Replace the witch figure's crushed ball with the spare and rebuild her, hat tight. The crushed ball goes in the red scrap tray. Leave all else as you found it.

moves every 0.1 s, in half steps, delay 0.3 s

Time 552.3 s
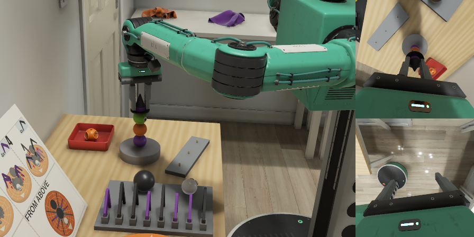C526 R506587708501600500485500599110e587558745 L477635546501600499405500468027e533577472

Le506432516
Le504436520
L502500499500502500500e506438523
L502500499499520502500e503460518
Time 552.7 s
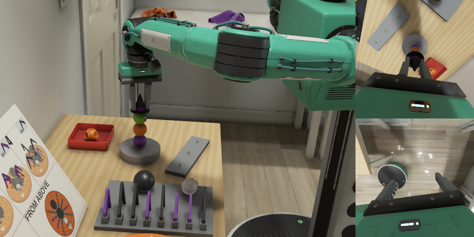C526 R506587708501600501485500599110e587558745 L477635546501600500405500468027e534569473

L502502499499546502500
L503502497500576500500e497514497
L503504497500600500500
L502504499500610500500e495524494
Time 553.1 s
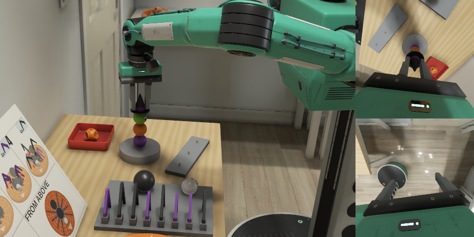C526 R506587708501600500485500599110e587558745 L477635546500600499403500478027e535557477

L502504499502612501500
L502504499502592499500
L502504499501564498500e496514499
L502504499500544500500
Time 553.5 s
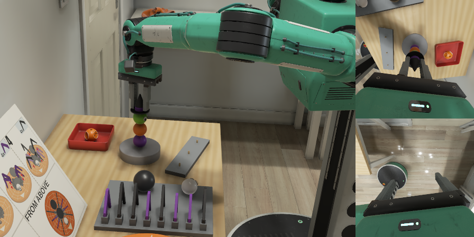C526 R506587708501600500485500599110e587558745 L476635546500600499412500547027e535560476

L502504499500538500500
L502504499500538500500
L503504497500540500500
L503504497500560500500e496512501
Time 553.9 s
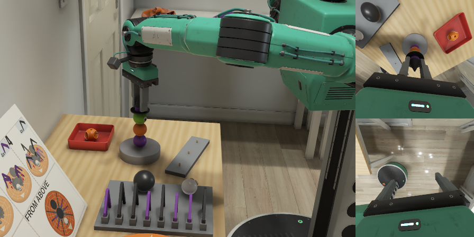C526 R506587708501600500485500599110e587558745 L476635546500600500441500581027e534562475

L502504499500588500500
L502504499500608500500e496518499
L503504497501614498500
L503504497501614498500e497520497
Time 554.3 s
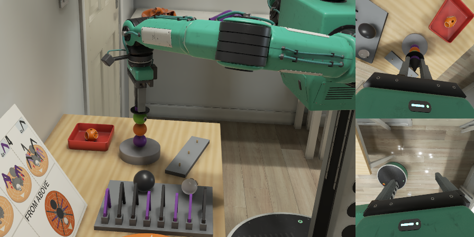C526 R506587708501600500485500599110e587558745 L476635546500600500476500597027e534564475

L503504497500614500500
L503504497502614501500e496518499
L503504497502614499500
L503504497501614498500e498514499
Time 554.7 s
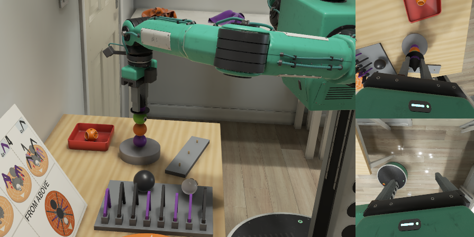C526 R506587708501600500485500599110e587558745 L476635546501600499555500583027e534567474

L503504497500612500500
L503504497500612500500
L503504497500614500500e496518501
L503504497501614498500
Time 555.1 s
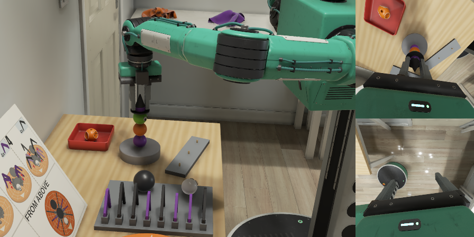C526 R506587708501600500485500599110e587558745 L476635546501600499597499526027e533570473

L503504497501614498500e498514499
L501504496501614498500
L501504496500614500500e498514499
L501504496500614500500
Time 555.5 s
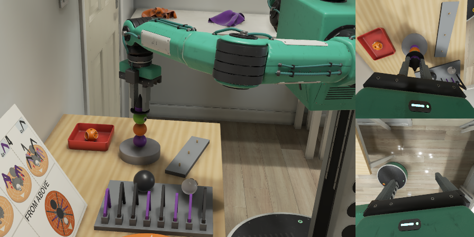C526 R506587708501600500485500599110e587558745 L477635546501600499584499447027e533572473

L501504496500614500500e498510501
L501504496500614500500
L501502496500614500500
L501502498500588500500e498512501
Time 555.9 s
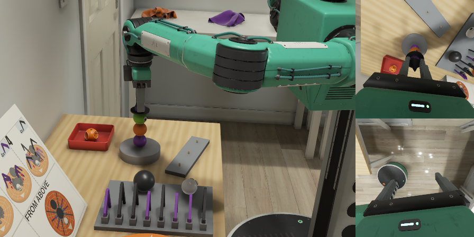C526 R506587708501600500485500599110e587558745 L477635546500600499507499400027e533575473

L501502498500552500500
L501500498500528500500
L501500498500522500500
L502500501500522500500e498514501
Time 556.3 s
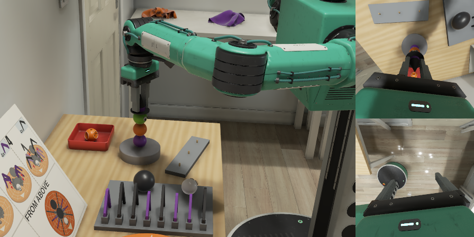C526 R506587708501600500485500599110e587558745 L477635546500600499441499419027e533576472

L504498501500522500500e491586502
L503498497502514501511e496618501
L502498492
L502498494502500501500
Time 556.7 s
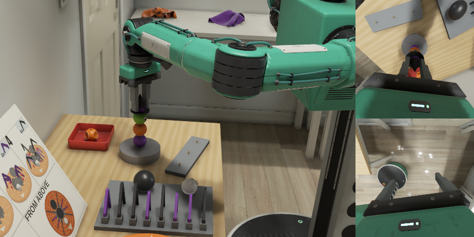C526 R506587708501600500485500599110e587558745 L477635546500600499428499430027e533577472

hold
L500498500500488500500
L500500500500464500500
L501498498500436500500
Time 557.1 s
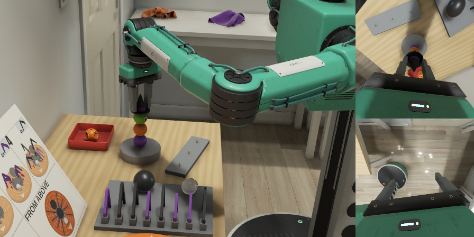C526 R506587708501600500485500599110e587558745 L477635545500600499425499434038e532592472

L502498499500412500500
L502496499500398500500
L502498499500394500500
L502498499500394500500
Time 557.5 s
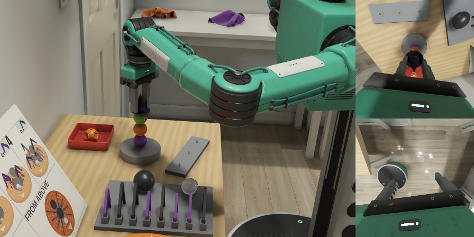C526 R506587708501600500485500599110e587558745 L476635545500600499444499417038e532592473

L502498499500396500500
L502498499500394500500e499504502
L502498499500394500500
L503498497500394500500
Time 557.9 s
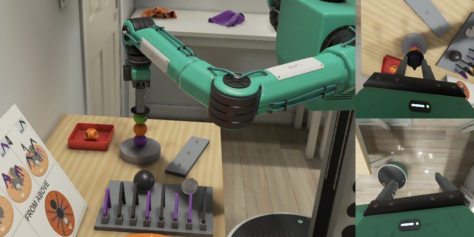C526 R506587708501600500485500599110e587558745 L476635546501600499526499403038e532594473

L502498499498394499500
L502498499498394499500e496500505
L502498499500394500500
L503498497499394502500
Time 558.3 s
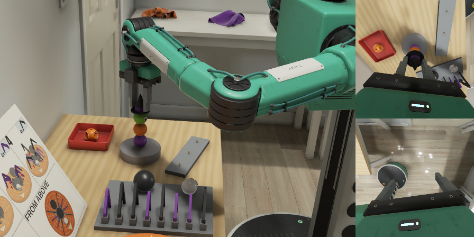C526 R506587708501600500485500599110e587558745 L477635545501600500586499449038e532595473

L502498499500396500500
L502498499500396500500
L502500499500394500500e499504502
L502500499500394500500
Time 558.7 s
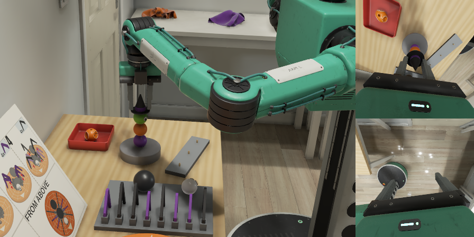C526 R506587708501600500485500599110e587558745 L477635545501600499599499515038e532596473

L502498499500394500500
L502498499500394500500
L501498498500394500500e499504502
L502498499500394500500e498488501
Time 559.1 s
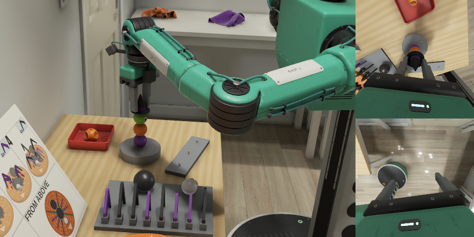C526 R506587708501600500485500599110e587558745 L477635546501600500552500585038e532597474

L502498499500394500500e499476498
L502498499500394500500
L502500499500394500500
L502500499500396500500e500500500
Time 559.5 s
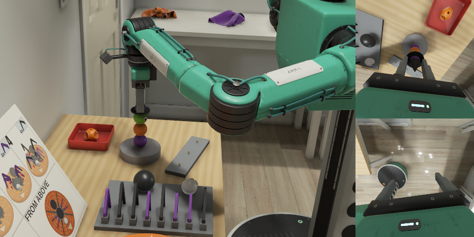C526 R506587708501600500485500599110e587558745 L476635546501600500477500597038e532598474

L502500499500396500500
L502498499499394502500
L502498499499394502500
L502498499500404500500
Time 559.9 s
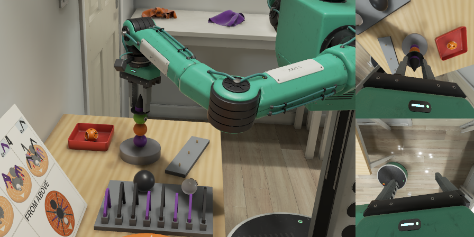C526 R506587708501600500485500599110e587558745 L476635546501600500416501554038e532596473

L503500497500420500500
L501500498500446500500
L501498498500476500500
L502498499500494500500
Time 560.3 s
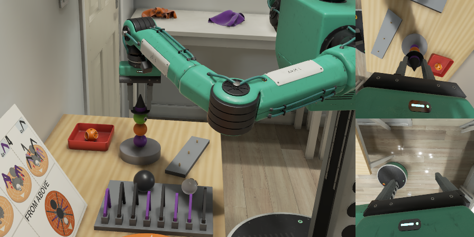C526 R506587708501600500485500599110e587558745 L477635546500600500401500484038e532598474

hold
hold
L502498499500500500482
hold
hold
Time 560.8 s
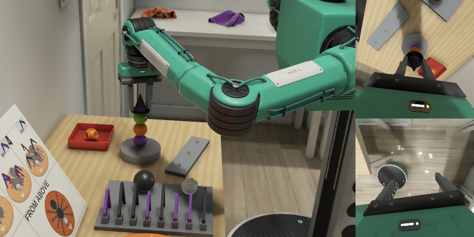C526 R506587708501600500485500599110e587558745 L476635546500600499405500467038e532599474

hold
L501498498502514501500
L501500498502538501492e501492498
L501502498500566500500
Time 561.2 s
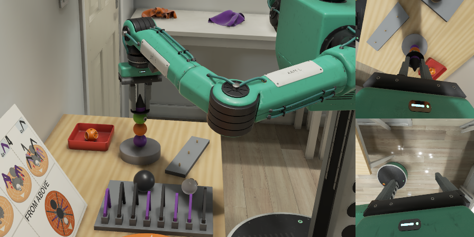C526 R506587708501600500485500599110e587558745 L477635546500600499406500467028e532599474

L501502496500590500500
L501504496500602500500
L501504498500606500500
L501504498500606500500e501492498
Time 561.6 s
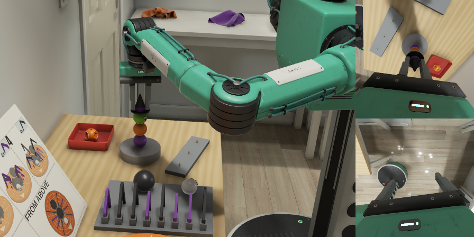C526 R506587708501600500485500599110e587558745 L477635546500600500401500485028e532597474

L501504498500606500500
L501504498500606500500
L501504498500608500500
L501504496500608500500
